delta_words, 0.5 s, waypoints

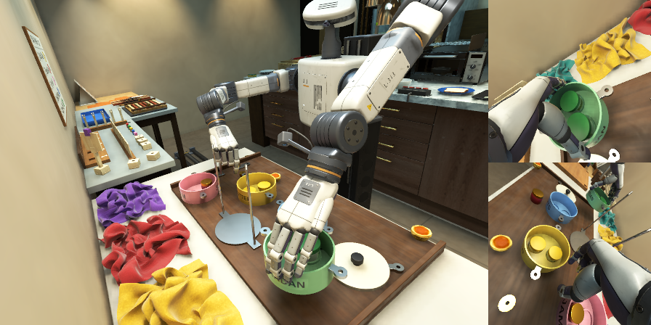R -79 380 768, 0 100 0, 38 0 -92, 29, tips 15 16 124, 15 77 125, 7 43 74, -10 40 66, -21 39 59. L 60 357 359, 1 100 0, 71 0 70, 96, tips 15 25 117, 22 -115 120, 4 -113 121, -12 -110 120, -28 -104 102. Base. Camera 488, -4 43 90, 99 10 0

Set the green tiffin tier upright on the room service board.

R right 0 open 1t500500500i500500500m500500499r500500500l500500500 L left 19 up 131 away 27t498488504i499517506m501506501r500502501l500500500 B500500500
